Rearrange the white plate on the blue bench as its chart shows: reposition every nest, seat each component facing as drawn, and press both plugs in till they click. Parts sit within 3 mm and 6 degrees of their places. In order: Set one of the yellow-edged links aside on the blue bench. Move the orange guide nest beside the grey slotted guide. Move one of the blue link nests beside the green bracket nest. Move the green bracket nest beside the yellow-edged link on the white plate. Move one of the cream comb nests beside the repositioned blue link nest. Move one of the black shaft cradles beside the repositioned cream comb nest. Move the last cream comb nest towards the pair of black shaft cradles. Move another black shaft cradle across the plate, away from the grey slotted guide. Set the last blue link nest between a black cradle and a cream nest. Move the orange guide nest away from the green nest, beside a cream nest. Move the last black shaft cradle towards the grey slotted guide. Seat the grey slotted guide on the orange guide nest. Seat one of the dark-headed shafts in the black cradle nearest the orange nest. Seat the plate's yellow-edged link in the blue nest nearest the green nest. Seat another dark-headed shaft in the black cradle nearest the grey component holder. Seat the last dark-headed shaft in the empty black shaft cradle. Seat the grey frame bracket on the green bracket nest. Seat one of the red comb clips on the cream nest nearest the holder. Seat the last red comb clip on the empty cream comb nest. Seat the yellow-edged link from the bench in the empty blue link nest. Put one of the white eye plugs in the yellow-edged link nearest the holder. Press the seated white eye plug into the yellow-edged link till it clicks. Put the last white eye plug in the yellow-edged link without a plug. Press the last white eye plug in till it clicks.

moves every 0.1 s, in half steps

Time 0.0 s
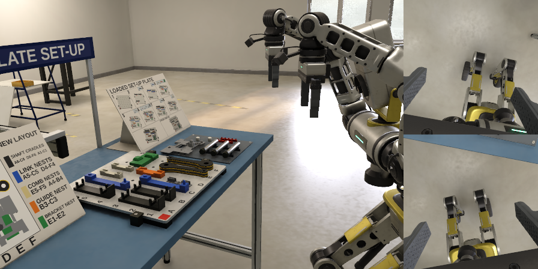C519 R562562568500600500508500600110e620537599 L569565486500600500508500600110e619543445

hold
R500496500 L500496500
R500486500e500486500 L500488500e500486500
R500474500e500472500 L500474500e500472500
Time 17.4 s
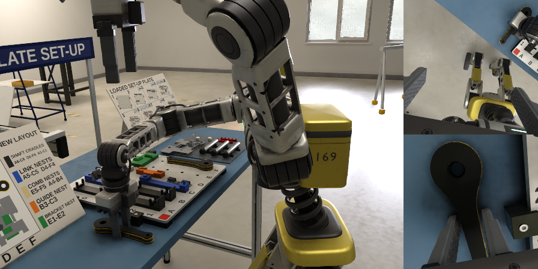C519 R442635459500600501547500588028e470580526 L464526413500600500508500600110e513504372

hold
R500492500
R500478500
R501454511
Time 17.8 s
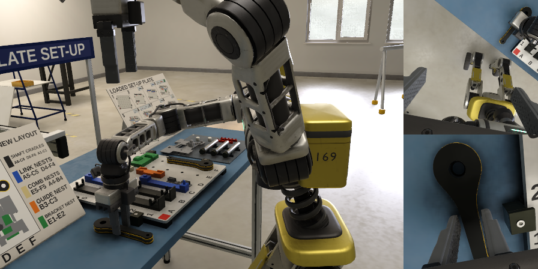C519 R443632460500600501547500588028e470579526 L464526413500600500508500600110e513504372

R504430527
R508430553498500499511
R511450583
R512474605
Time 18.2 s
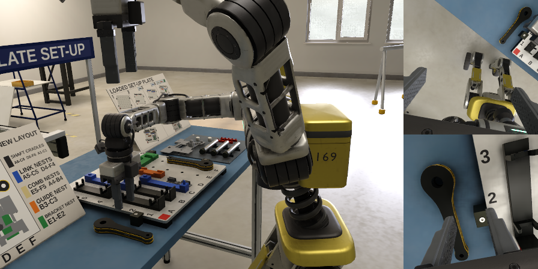C519 R444620473500600499547501588039e471573537 L464526413500600500508500600110e513504372

R513490609
R515498610
R514500612
R514500612
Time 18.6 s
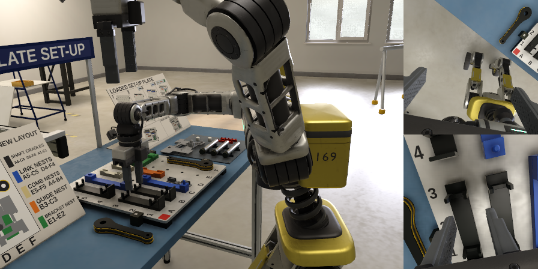C519 R447619497499600499547501588039e480573558 L464526413500600500508500600110e513504372

R514502612
R515502610
R515500610
R513504609
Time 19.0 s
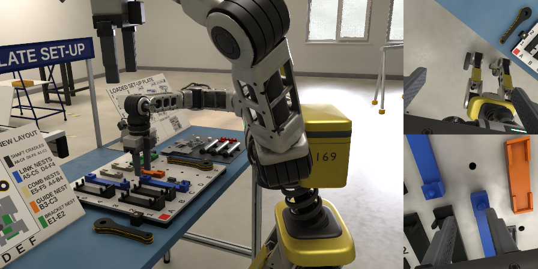C519 R450619521500600499547501589039e494573575 L464526413500600500508500600110e513504372

R514510606
R511516588
R507516561
R503510535
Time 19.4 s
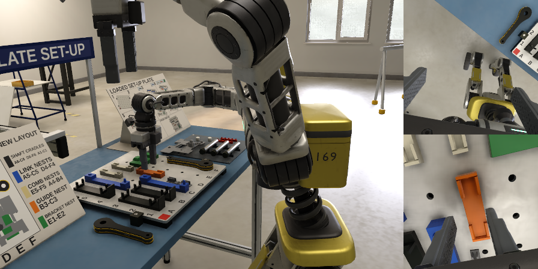C519 R452622537500600499547501589039e507573584 L464526413500600500508500600110e513504372

R502504513
hold
hold
R500516500
